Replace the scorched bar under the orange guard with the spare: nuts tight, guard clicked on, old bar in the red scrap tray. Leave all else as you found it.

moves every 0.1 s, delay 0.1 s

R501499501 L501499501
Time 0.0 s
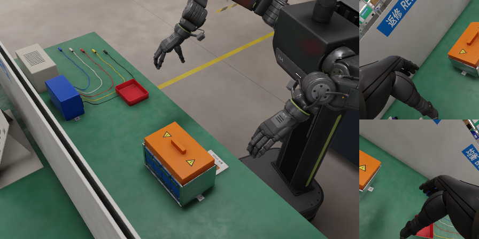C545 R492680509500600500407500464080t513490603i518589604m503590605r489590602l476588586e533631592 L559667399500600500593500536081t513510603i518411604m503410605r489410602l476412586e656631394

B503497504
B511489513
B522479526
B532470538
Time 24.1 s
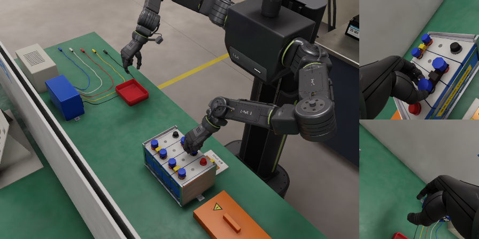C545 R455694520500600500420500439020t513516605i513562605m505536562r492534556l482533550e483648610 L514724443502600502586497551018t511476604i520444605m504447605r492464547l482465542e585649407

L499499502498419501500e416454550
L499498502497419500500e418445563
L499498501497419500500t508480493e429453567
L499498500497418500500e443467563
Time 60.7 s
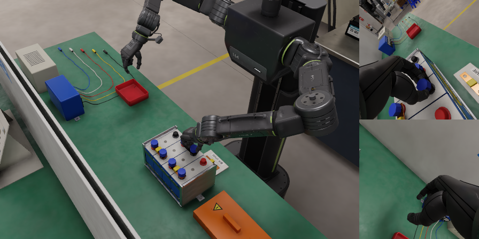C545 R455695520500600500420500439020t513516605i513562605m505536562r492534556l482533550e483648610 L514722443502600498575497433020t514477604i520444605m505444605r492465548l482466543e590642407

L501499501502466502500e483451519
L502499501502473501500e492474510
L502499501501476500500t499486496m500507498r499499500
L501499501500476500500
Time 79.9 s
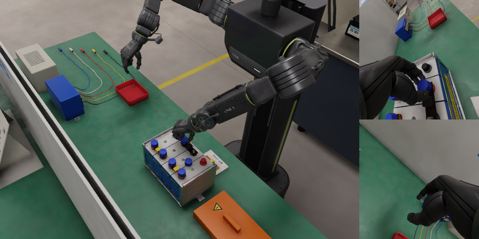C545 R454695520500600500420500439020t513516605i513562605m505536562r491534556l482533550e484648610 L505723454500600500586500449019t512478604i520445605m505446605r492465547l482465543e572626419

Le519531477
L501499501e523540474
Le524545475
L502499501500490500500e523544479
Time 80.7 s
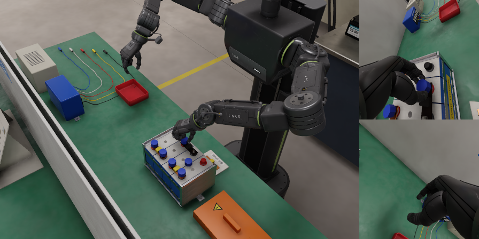C545 R454695520500600500420500439020t513516605i513562605m505536562r492534556l482533550e484648610 L506723454502600500597498478019t510477604i520445605m505444605r492465547l482465543e583649407

L500498500499430502500t506484496m500507498r500499500e474528508
L500498501500426502500e455507519
Re499500499 L500498502500424502500e439481532
L500499503499424502500e427450550
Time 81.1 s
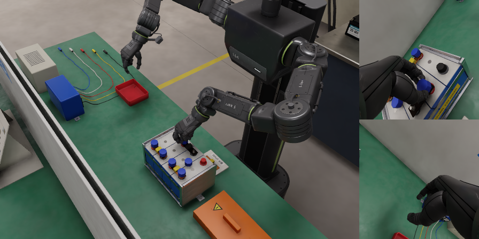C545 R454695520500600500420500439020t513516605i513562605m505536562r492534556l482533550e483647610 L506723454502600502586497551019t511477604i520445605m505445605r492464547l482465543e573653411

L500499502498424501500e426437565
L501498501497424500500e433438574
L501498500497423500500e445453574
L501498500497423500500e456469569
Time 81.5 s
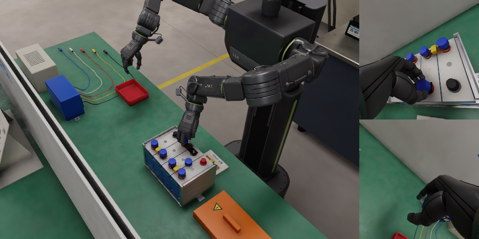C545 R454695520500600500420500439020t513516605i513562605m505536562r492534556l482533550e483648610 L506723454501600502522498598019t511476604i520444606m505444605r492464547l482465543e552635431

L501498500498423500500t506485496i498510497e465481561
L500498500499423500500e472490553
L500498501499436500500e479496542
L499498501499458501500
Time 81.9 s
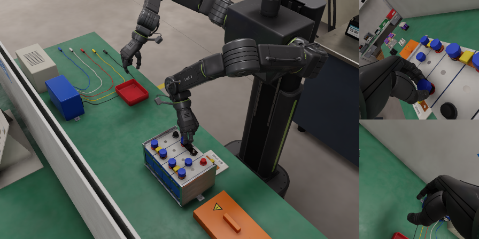C545 R454695520500600500420500439020t513516605i513562605m505536562r492534556l482533550e483648610 L506723454500600500444500583019t513477605i520444605m505445605r492464547l482465543e543630448

hold
L500498501500491500500
hold
hold
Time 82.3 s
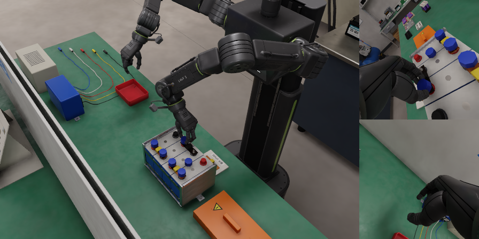C545 R454695520500600500420500439020t513516605i513562605m505536562r492534556l482533550e483648610 L505723454500600500430500571019t513476605i520444606m505445605r492464547l482465543e542631451

hold
hold
Lt502493498i499506499m500504499
L501498500500504500500t500501500i500501500m500501500
L501496499500524500500i500499500m500499500e506497490
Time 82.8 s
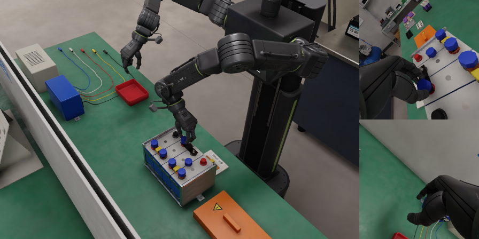C545 R454695520500600500420500439020t513516605i513562605m505536562r492534556l482533550e484648610 L505723454500600500430500572021t513477605i520443606m504444606r492464547l482465543e541630452

L501494499501548500500t500502500i500499500m500498500e514496475
L501494499501567500500t500502500i500498500e519492470
L501495500500576500500t500503500i500497500m500498500e522484474
L501497501500579500500t500505499i500496499m500496499r500502502l500501503e526485471
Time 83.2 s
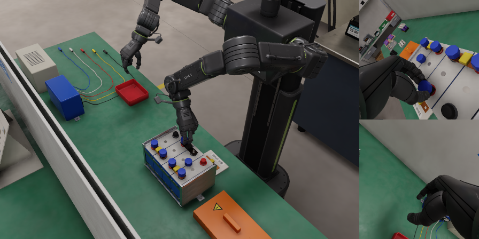C545 R454695520500600500420500439020t513516605i513562605m505536562r492534556l482533550e483648610 L505722454501600500482500598026t513480605i520440606m504442606r492464547l482465543e546628444

L502499502500580500500m501496499r500501503e534499455
L502499502500581500500t500502500i500499500r500502506l500502505e544513440
L502500502501581500500m501499500e556529429
L502499501500581501500r500500503l500500502e565540429
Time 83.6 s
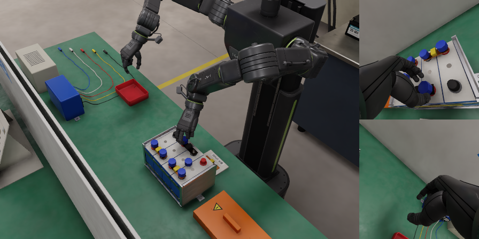C545 R454695520500600500420500439020t513516605i513562605m505536562r492534556l482533550e483648610 L505721454502600500564499577033t512483604i520438606m505438605r492466553l482467547e558629428

L503499500500580501500r500500502l501500501e569540438
L503499498500579502500r500500502l501500501e562533454
L503500498500577502500e543512475
L501500498501564502500l500500502
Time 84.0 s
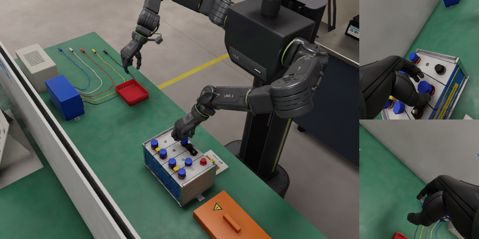C545 R454695520500600500420500439020t513516605i513562605m505536562r492534556l482533550e484648610 L506722455503600499600497500033t513483605i520438606m506438605r492466555l482467549e577639412

L500498498501548503500e501475508
L499497498502535502500e490472514
L498497498501528502500
L497498498500526502500
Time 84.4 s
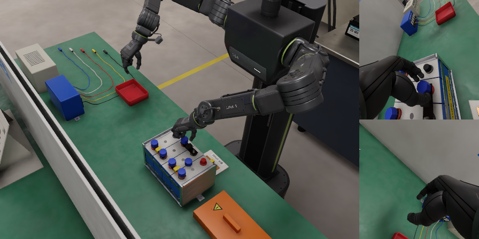C545 R454695520500600500420500439020t513516605i513562605m505536562r492534556l482533550e484648610 L506721455502600500589498454033t513483605i520438606m506438605r492466555l482467550e577631414

L498499498500526502500
L501500499500537501500
L503500499501550500500
L503500499501564500500e489557497
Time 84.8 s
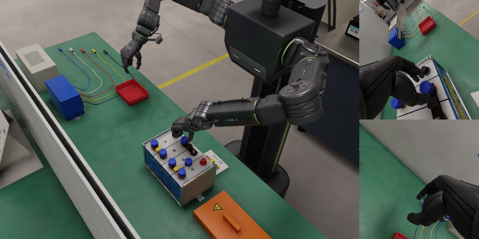C545 R454695520500600500420500439020t513516605i513562605m505536562r492534556l482533550e484648610 L505722454501600498567498426032t513483605i520438606m506438605r492466555l482467550e580646409

L502500500502573500500
L501501502502578500500e455531521
L501503503502580500500e443513531
Re499499498 L501502503502568500500e447497533
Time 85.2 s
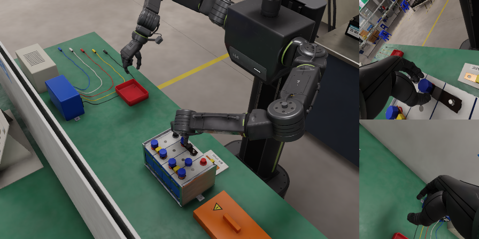C545 R454695520500600500420500439020t513516605i513562605m505536562r492534556l482533550e484648610 L505722454500600499493499400032t513483605i520438606m506438605r492466555l482467550e569657413

L501501502501545500500
hold
L502500499
hold
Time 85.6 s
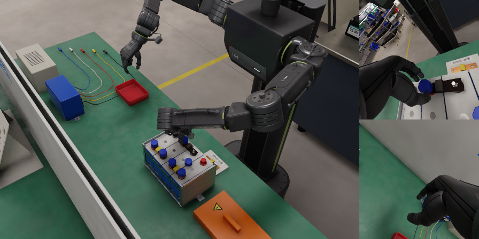C545 R454695520500600500420500439020t513516605i513562605m505536562r492534556l482533550e484648610 L505723454500600501456500410032t513483605i520438606m506438605r492466555l482467550e561655419

hold
hold
L501499500500500500500t500495500i500507500m500505500
hold
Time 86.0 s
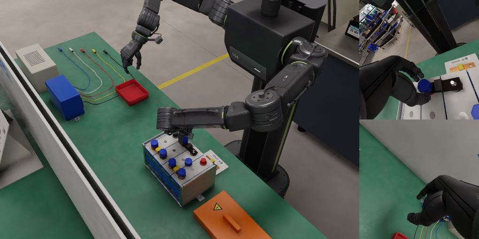C545 R454695520500600500420500439020t513516605i513562605m505536562r492534556l482533550e484648610 L505723454500600500455500410031t513482605i520439606m506439605r492466555l482467550e560655419

Lt500495500i500507499m500505500
Lt500500499m500505500
Li500502499m500505500
Lm500503500
Lt500493499i499504499m500501499l500500499
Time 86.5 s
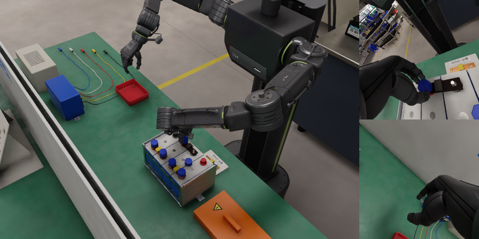C545 R454695520500600500420500439020t513516605i513562605m505536562r492534556l482533550e484648610 L505723454500600500455500410024t513481604i521444605m506445606r492466555l482467550e560655419

Lt501488498i499506499m499503498r500500498l500500498
L501500499500487500500t501488498m499504498l501500498
L501500500500465500500t501490498r500500498l501500498e522493485
L501500500500443501500i499507498m500505498r500500498l501500498
L501499499500429501500r500500498e546480474
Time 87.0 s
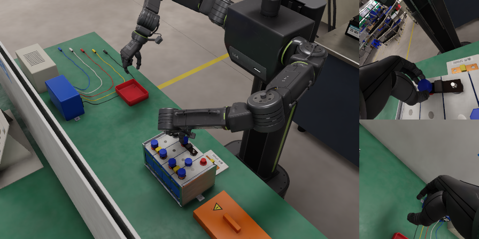C545 R454695520500600500420500439020t513516605i513562605m505536562r492534556l482533550e484648610 L505723454500600500474500404021t513478604i521444606m505445605r492466553l482467548e566654416

L501499499500424501500t501490498r500500498l500500498
L501499499501422501500t501488497i498507498m500505498r500500498l500500498
L501499500502429501500t501487497i498508498m500506498r500500498
L501499501503444502500t502486497r500500498l500500498
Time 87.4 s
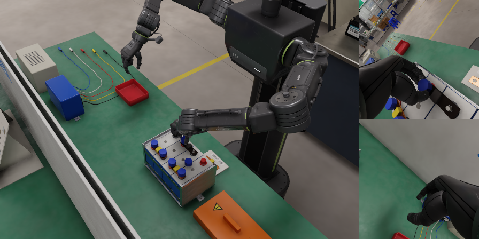C545 R455695520500600500420500439020t513516605i513562605m505536562r492534556l482533550e484648610 L505723454501600497552497415021t512478604i521445605m505445605r492466551l482467546e577642411

L501499500502459502500r500500498e482440530
L501499500502473501500r500499498l500499498e482456527
hold
L501499500
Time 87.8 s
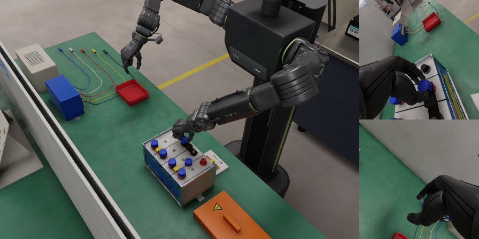C545 R454695520500600500420500439020t513516605i513562605m505536562r492534556l482533550e483648610 L505723454500600500584500446020t512479604i521445605m505445605r492466548l482466544e572627419

hold
Lt502488497i498506498m500505498r499499499l500499500
Lt502490498i499505499m500504499
hold
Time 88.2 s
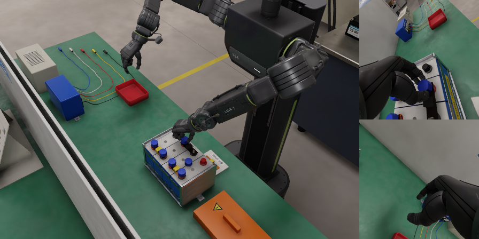C545 R454695520500600500420500439020t513516605i513562605m505536562r492534556l482533550e483648610 L505723454500600500586500449021t512479604i520445605m505445605r492465547l482465543e572626420

Lr500499499
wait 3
Le502504497
Le507512490
Le513522483
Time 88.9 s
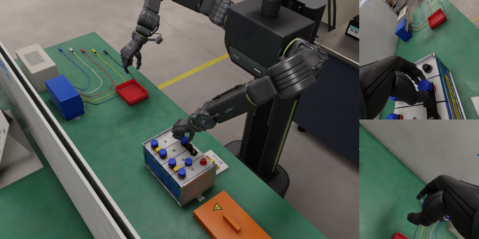C545 R454695520500600500420500439020t513516605i513562605m505536562r492534556l482533550e484648610 L505723454500600500586500449021t512479605i521445606m505445605r492464547l482465543e572626419

Le520533476
Le522540475
L501500500500496501500t503487497i498506498m500504498e522544477
L502500500500484500500t503489497i498505498m500503498e522545480
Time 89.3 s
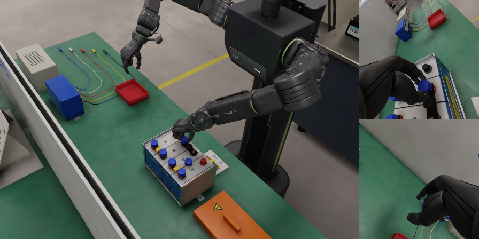C545 R454695520500600500420500439020t513516605i513562605m505536562r491534556l482533550e484648610 L505723454500600500586500449021t512479605i520446606m505445605r492464547l482465543e579637412

L502500500499470500500t503488497m500504498e519544484
L501500499499458500500t503487496i499507498m500505498
L501499499499446501500t503486497i499508498m500507498
L500499499500437502500
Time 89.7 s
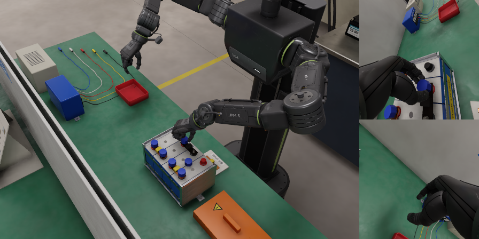C545 R454695520500600500420500439020t513516605i513562605m505536562r492534556l482533550e484648610 L506723454502600499597498477020t512478604i520445605m505444605r492464547l482465543e583650407

L500499500500430503500e467516512
L501499501500427503500t502487496i499509497e450495523
L501499501499426502500e435470538
L501499501498427501500e429449553
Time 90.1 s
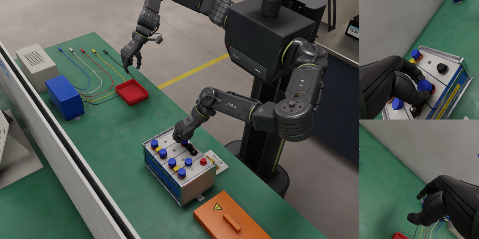C545 R454695520500600500420500439020t513516605i513562605m505536562r492534556l482533550e483648610 L505723454501600501587498549020t513478604i520445605m505445605r492464547l482465543e571651413

L501498501498427500500e430439567
L502498500497426500500e438445573
L502498500497425500500e449458571
L502498500498425500500e460473564
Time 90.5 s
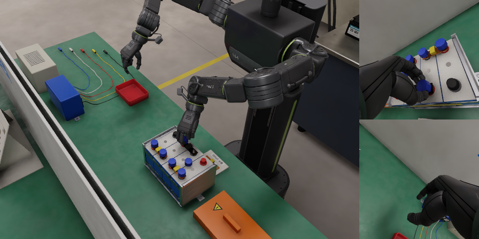C545 R454695520500600500420500439020t513516605i513562605m505536562r492534556l482533550e483648610 L505723454501600501527498596020t511478604i520446605m505444605r492464547l482465543e552634433

L502498501499425500500e468482558
L501498501499429500500e475491549
L500498501499448500500e483496535
L500498502
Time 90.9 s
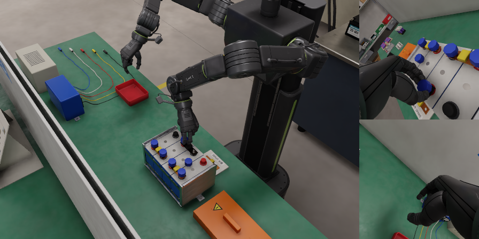C545 R454695520500600500420500439020t513516605i513562605m505536562r492534556l482533550e483648610 L506723454501600500451500587020t512478604i521446605m505445605r492464547l482465543e543630448

hold
hold
hold
hold
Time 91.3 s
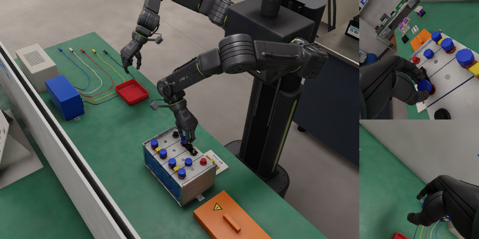C545 R454695520500600500420500439020t513516605i513562605m505536562r492534556l482533550e483648610 L506723454501600500437500577020t512478604i521445605m505444605r492464547l482465543e542630450

L501498500t502490498i498506499m500506498
L501497500500504500500t501497499i499502499m500502499
L501496500501524500500t500501500i500500499m500499500e506498488
L500495499500547500500t500502500i500499500e513498476
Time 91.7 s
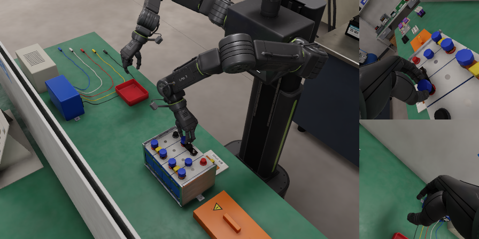C545 R454695520500600500420500439020t513516605i513562605m505536562r492534556l482533550e484648610 L505722454501600500441501581022t513478604i520444605m505443606r492464547l482465543e543630450

L500495500500565500500t500502500i500499500m500498500e519491472
L501497500500574500500t500502500i500498500m500498500e523488471
L501498501500578500500t499503500i500496500m500496500e528489466
L502499502500579500500r500500501l500500501e537503451
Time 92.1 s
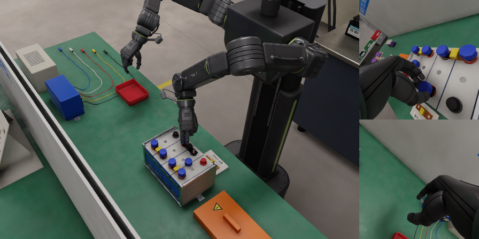C545 R454695520500600500420500439020t513516605i513562605m505536562r492534556l482533550e483648610 L505721454501600500511500599027t513481604i520442605m505441606r492464547l482465543e549627441

L502499502500579500500t500502500r500502505l500500503e545511443
L502499502501579500500r500501504l500502504e557527433
L502499501501579501500i500499500r500502504l500501503e566539432
L503499500500579501500r500501504l501502503e567539441
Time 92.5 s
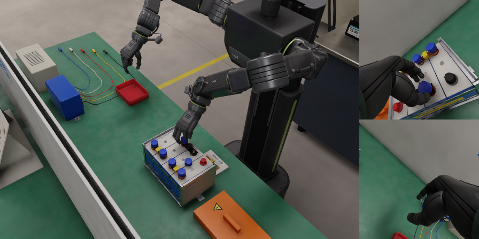C545 R454695520500600500420500439020t513516605i513562605m505536562r491534556l482533550e483648610 L505721455502600500583498556031t512483604i520439605m505439606r492466551l481466547e564632421

L503500498500579502500r500501504e560529457
L503500498500576502500r500500503l501501502
L501499498501562502500e512479501
L499497499502546503500l500500501
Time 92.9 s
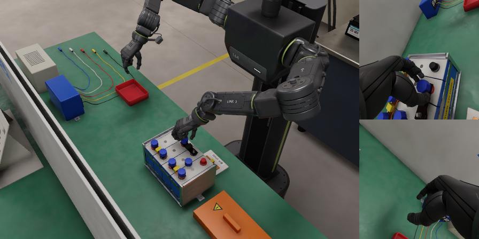C545 R455695520500600500420500439020t513516605i513562605m505536562r492534556l482533550e484648610 L506722455503600499597497477031t512483604i520439605m505438606r492466555l482468549e578636412

L497496498501532503500e482464523
L497497498500525503500e495494505
L497497497500523502500
L500499498500523501500
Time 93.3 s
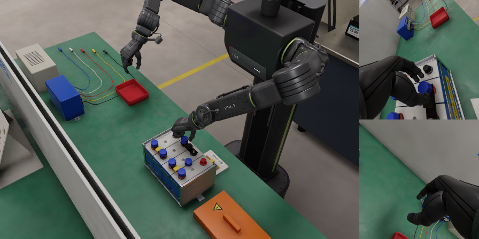C545 R454695520500600500420500439020t513516605i513562605m505536562r492534556l482533550e484648610 L505721454500600499585500448031t512483604i520439605m505438606r492466555l482467550e576631415

L503500499501530500500e520564475
L503500499500546500500
L503500499500561500500
L502500499501573500500
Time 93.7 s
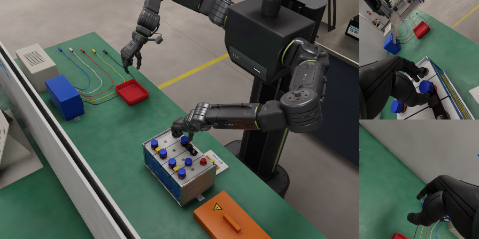C545 R455695520500600500420500439020t513516605i513562605m505536562r492534556l482533550e484648610 L505722454500600498556498417032t512483604i520439605m505438606r492466555l482467550e580650409

L502501501502578500500e458531519
L502502502503580500500e443511530
Re499499498 L501502502502571500500e443494535
L501501502501549500500
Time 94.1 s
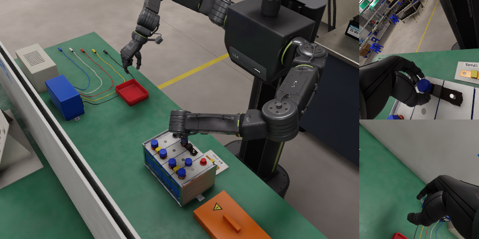C545 R454695520500600500420500439020t513516605i513562605m505536562r491534556l482533550e483648610 L505723454499600500477500403032t512483604i520439605m505438606r492466555l482467550e566657415

L500499501500526500500
hold
L502500499
hold
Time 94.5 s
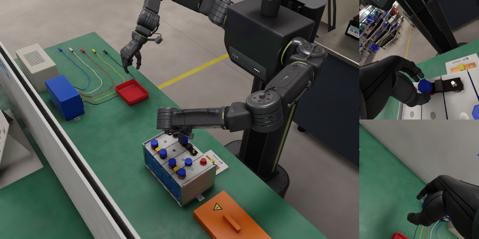C545 R454695520500600500420500439020t513516605i513562605m505536562r492534556l482533550e484648610 L505723454500600501455501411032t512483604i520439605m505438606r492466555l482467550e561656419

hold
Lt500496500i500504500m500505499
Lm500506499
Lt500496500i500504500m500505500
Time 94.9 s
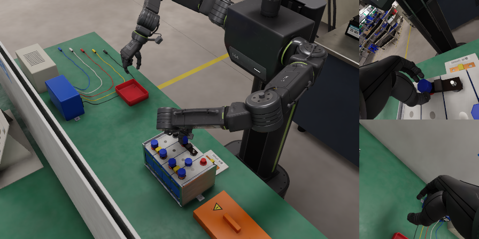C545 R454695520500600500420500439020t513516605i513562605m505536562r492534556l482533550e484648610 L505723454500600500455500411026t513480604i520441605m505442605r492466555l482467550e560656419

Lt500497500i500504500m500504500
Lt500501500i500504500m500504500
Li499505500m500501500
Lt500496499i499501499m500502499
Lt501490498i499503499m500504498r500500498l500499499
Lt501488498i499504499m500505498l501500498
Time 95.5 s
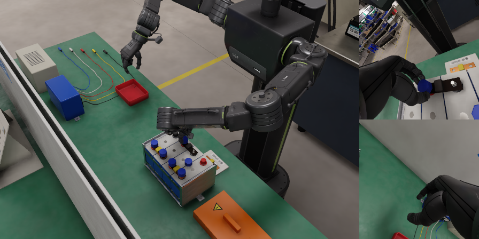C545 R454695520500600500420500439020t513516605i513562605m505536562r491534556l482533550e484648610 L505723454500600500455500411022t512479604i520444605m505445605r492466555l482467549e560656419

Lt501491498i499505499r500500497
Re499499498 L501499500500491500500t501491498i499506498l501500498e504497497
L501499500500469500500m500505498r500500498l501500498
L501499499500447500500t501490498r500500498e536490477
